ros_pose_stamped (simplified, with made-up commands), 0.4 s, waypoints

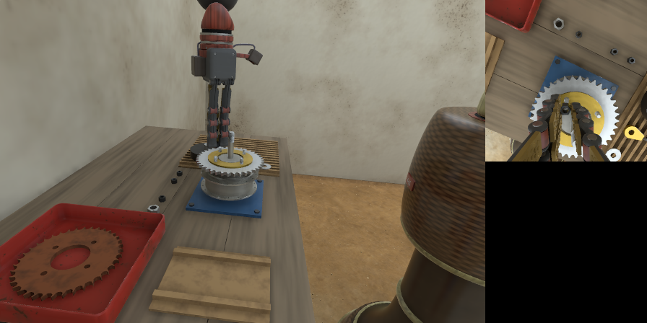R 669 210 162, -1 0 -100, 62 -78 -1, 13. Camera 465 744 356, 23 -89 -40, -96 -28 6
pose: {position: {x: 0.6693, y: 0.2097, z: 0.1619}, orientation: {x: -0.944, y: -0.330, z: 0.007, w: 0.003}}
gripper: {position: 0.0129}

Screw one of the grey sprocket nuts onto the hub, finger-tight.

pose: {position: {x: 0.6683, y: 0.2092, z: 0.1443}, orientation: {x: -0.944, y: -0.331, z: 0.003, w: 0.003}}
gripper: {position: 0.0086}
